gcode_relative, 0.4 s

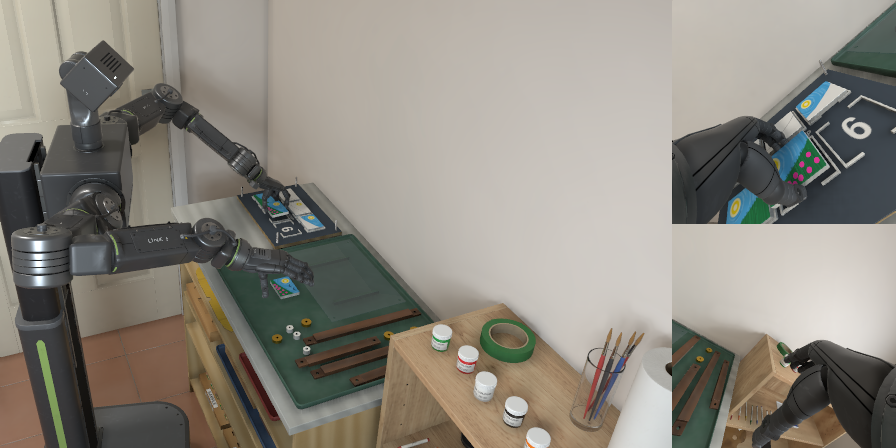R 462 -389 1157, 42 -4 -91, 91 -8 42, 81, tips 13 -10 103, 18 89 104, 3 90 105, -11 90 102, -24 88 86. L 536 394 884, 6 -3 -100, -96 -27 -5, 51, tips 12 -7 104, 20 -71 105, 5 -72 105, -9 -36 47, -18 -35 43. Base. Camera 296 -1507 2000, 19 83 -52, 98 -19 6

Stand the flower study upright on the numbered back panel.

T2 G91 G1 X1.0 Y-0.3 Z-2.1 A-0.2 B0.0 C0.0 S36.6
